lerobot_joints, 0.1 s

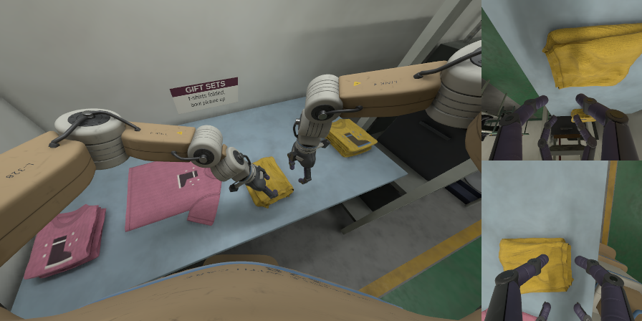R joints 101 16 -117 91 -71 6 -35, 416 -202 131, 3 -10 -99, -94 -34 0, 41, tips 0 -29 146, 0 29 146. L joints 79 3 -102 92 -39 -21 7, 375 -104 121, 21 -58 -79, 94 34 0, 44, tips 0 31 146, 0 -30 146. Torso joints 559. Base. Head 0 52. Camera 94 1 621, 61 0 -79, 0 -100 0
{"right_j1.pos": 101.0, "right_j2.pos": 15.6, "right_j3.pos": -116.8, "right_j4.pos": 91.0, "right_j5.pos": -70.8, "right_j6.pos": 6.0, "right_j7.pos": -35.3, "right_grip.pos": 33, "right_thumb_x.pos": 0.0, "right_thumb_y.pos": -29.3, "right_thumb_z.pos": 145.8, "right_index_x.pos": 0.0, "right_index_y.pos": 28.7, "right_index_z.pos": 146.3, "left_j1.pos": 78.8, "left_j2.pos": 3.3, "left_j3.pos": -101.5, "left_j4.pos": 91.8, "left_j5.pos": -39.3, "left_j6.pos": -20.8, "left_j7.pos": 6.6, "left_grip.pos": 35, "left_thumb_x.pos": 0.0, "left_thumb_y.pos": 30.8, "left_thumb_z.pos": 146.2, "left_index_x.pos": 0.0, "left_index_y.pos": -29.5, "left_index_z.pos": 146.3, "t1.pos": 559.0, "forward.pos": 0.0, "left.pos": 0.0, "turn_left.pos": 0.0, "pan.pos": 0.1, "tilt.pos": 52.0}

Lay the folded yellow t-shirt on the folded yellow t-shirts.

{"right_j1.pos": 101.0, "right_j2.pos": 15.8, "right_j3.pos": -116.8, "right_j4.pos": 91.0, "right_j5.pos": -70.7, "right_j6.pos": 6.0, "right_j7.pos": -35.3, "right_grip.pos": 33, "right_thumb_x.pos": 0.0, "right_thumb_y.pos": -29.2, "right_thumb_z.pos": 145.8, "right_index_x.pos": 0.0, "right_index_y.pos": 28.5, "right_index_z.pos": 146.3, "left_j1.pos": 78.9, "left_j2.pos": 3.2, "left_j3.pos": -101.5, "left_j4.pos": 91.6, "left_j5.pos": -39.3, "left_j6.pos": -20.8, "left_j7.pos": 6.6, "left_grip.pos": 35, "left_thumb_x.pos": 0.0, "left_thumb_y.pos": 30.2, "left_thumb_z.pos": 145.5, "left_index_x.pos": 0.0, "left_index_y.pos": -30.4, "left_index_z.pos": 146.3, "t1.pos": 559.0, "forward.pos": -3.7, "left.pos": 3.4, "turn_left.pos": 2.3, "pan.pos": 0.0, "tilt.pos": 52.0}
